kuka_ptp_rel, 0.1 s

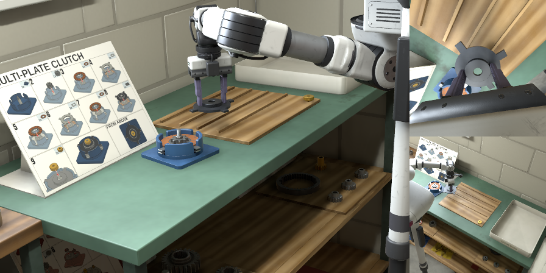R joints -62 109 90 111 72 83 -6, 695 35 102, 0 0 -100, -67 -74 0, 56. Torso joints 618. Base. Camera -336 1479 649, 56 -76 -35, -82 -58 -6

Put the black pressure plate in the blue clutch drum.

PTP_REL {A1 -2.45, A2 -0.25, A3 0.03, A4 -0.68, A5 0.13, A6 0.18, A7 1.47}
GRIP(45.7)
